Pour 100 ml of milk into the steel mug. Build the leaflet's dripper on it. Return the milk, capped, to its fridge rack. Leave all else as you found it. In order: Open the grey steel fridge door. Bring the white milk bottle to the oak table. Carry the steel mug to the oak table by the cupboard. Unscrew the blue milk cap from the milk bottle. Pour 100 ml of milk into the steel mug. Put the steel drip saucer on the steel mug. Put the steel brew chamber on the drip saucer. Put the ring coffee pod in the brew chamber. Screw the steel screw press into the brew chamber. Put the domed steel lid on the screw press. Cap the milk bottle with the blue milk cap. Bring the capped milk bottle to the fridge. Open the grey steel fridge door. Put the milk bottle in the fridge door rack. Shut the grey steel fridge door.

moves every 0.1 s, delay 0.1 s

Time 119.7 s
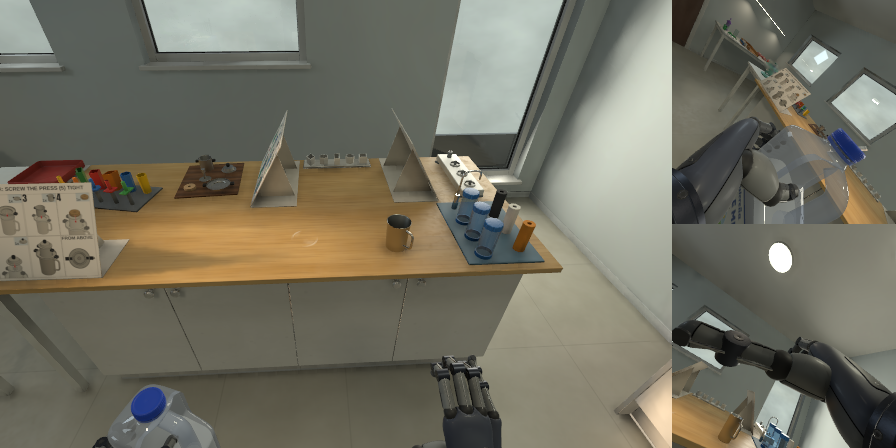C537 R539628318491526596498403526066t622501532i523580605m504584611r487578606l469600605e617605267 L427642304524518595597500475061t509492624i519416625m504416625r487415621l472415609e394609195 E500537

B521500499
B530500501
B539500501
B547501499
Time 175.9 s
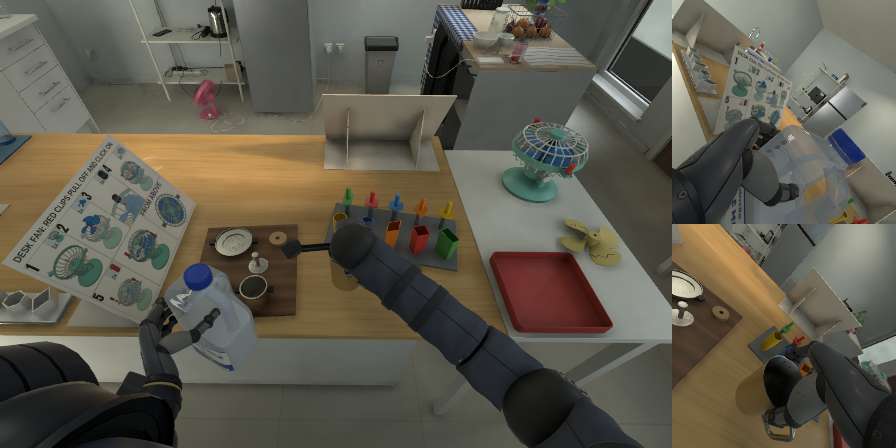C548 R503649362509599509498491600073t515504625i524593626m507593625r490543555l478542551e560607278 L438633323544519588590500456061t510492624i520416625m504415625r487415621l472414609e391595217 E522548

R489528508500501501500e489486512
R497530502e495492507
R501527499500501500500e499494504
R502522498e498496503
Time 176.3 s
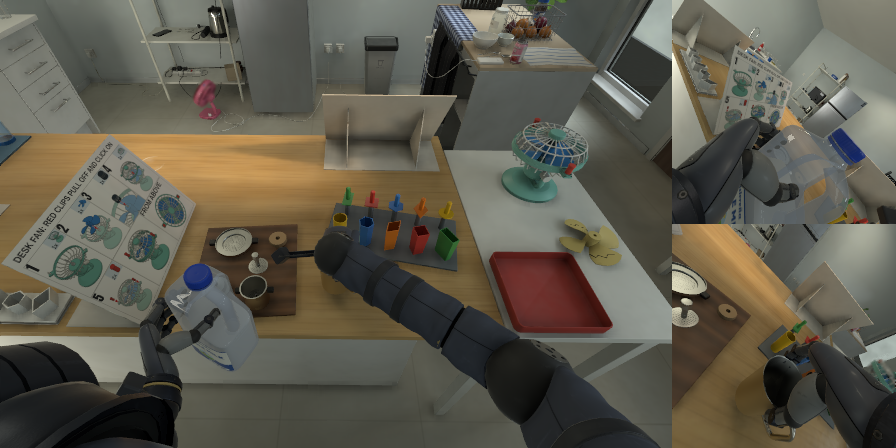C548 R500661365509599509500492600073t515504625i524593626m507593625r490543555l478542551e557602282 L438633323544519588590500456061t509492624i520416625m504415625r487415621l472414609e391595217 E522548

R501515499e498498501
R501510499e498501499
R501504499e499501499
R501501498e500500499
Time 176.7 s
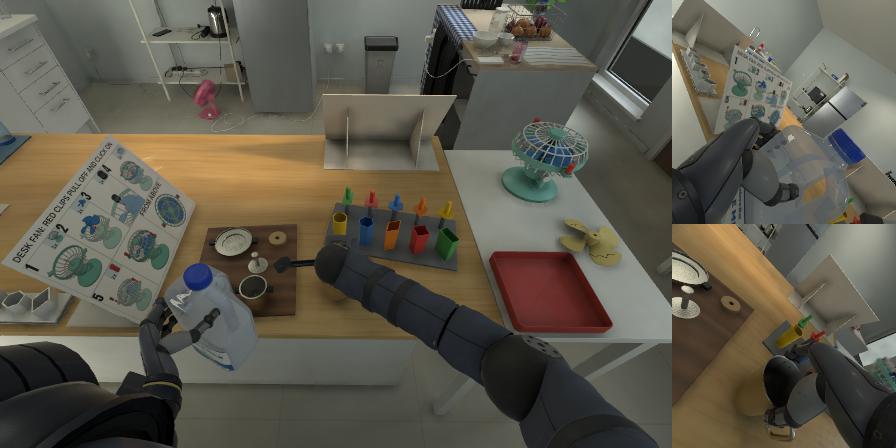C548 R500666365509599508500491600073t515504625i524593626m507593625r490543555l478542551e555602282 L438633323544519588590500456061t509492624i520416625m504415625r487415621l472414609e391595217 E522548

Re501500500
hold
Rt502522499i498489501m500490499 L501497499500500499500
Rt501507500i499496500m500497500 L500497499
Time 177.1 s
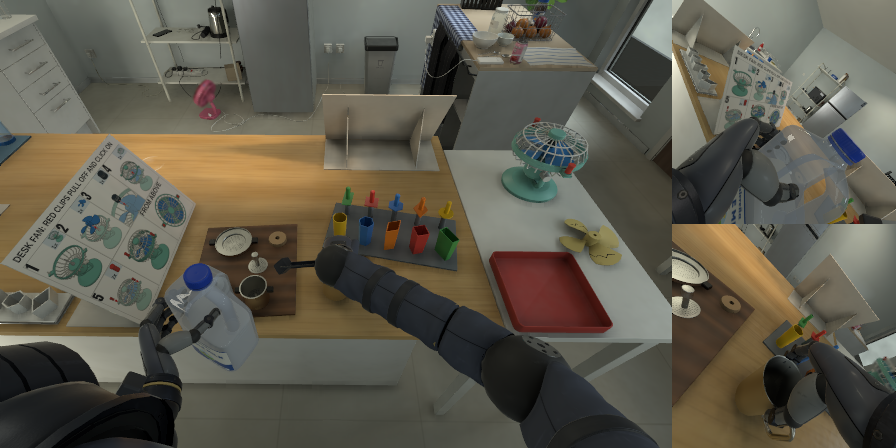C548 R500666364509599509500491600074t515504625i524593626m506593625r490543555l478542551e555602283 L438633323544519588590500456061t509492624i520416625m504415625r487415621l472414609e391595217 E522548

Rt500499500i500501500m500501500
Rt499498500i500502500m500502500
Rt499498500i500503500m500503500
Rt500497500i500504500m500504500
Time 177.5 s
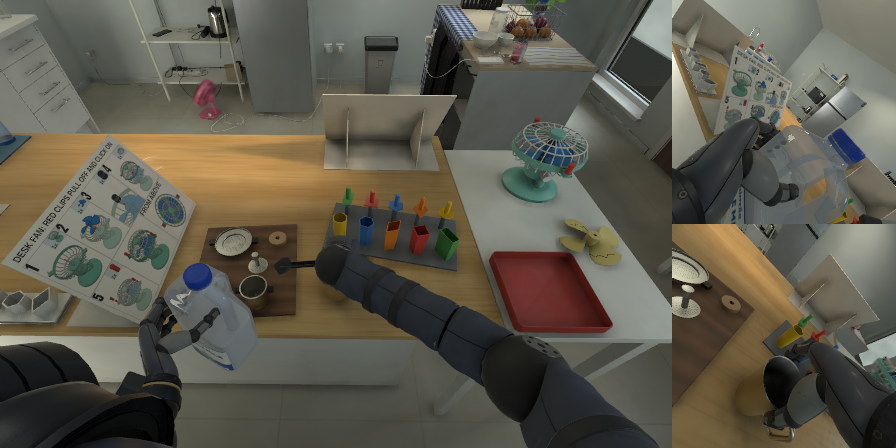C548 R500666364509599509500491600080t515501625i523596625m506595625r490543555l478542551e556602283 L438633323544518588590500456061t510492624i520416625m504415625r487415621l472414609e391595217 E522548

Rt500488499i500506500m500511500r500498504l501498504
Ri500505500m500509500l500499503
Ri500505499r500498507l501498506
Rr500500504
